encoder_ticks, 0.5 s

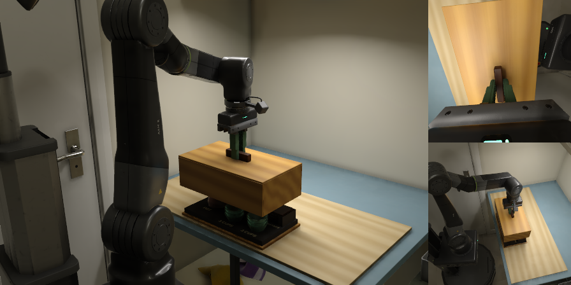R joints -26 13 94 0 73 107, 428 105 211, 0 0 -100, -99 -15 0, 16. Torso joints 397. Base. Camera -339 -805 641, 57 76 -32, 79 -61 -3
1757,2193,3119,2048,2879,3265,16,397,0,0,2048

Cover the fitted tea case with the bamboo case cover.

1768,2216,3133,2059,2850,3250,0,397,0,0,2048
